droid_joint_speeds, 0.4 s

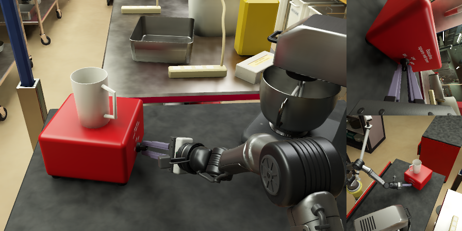R joints -1 13 34 89 118 38 -22, 599 136 50, 75 55 -36, 53 -18 83, 12. Camera -65 215 604, 81 -18 -56, -20 -98 2

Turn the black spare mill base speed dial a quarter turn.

[0.05, 0.30, -0.55, 0.02, -1.05, -0.06, 1.45, 1.00]
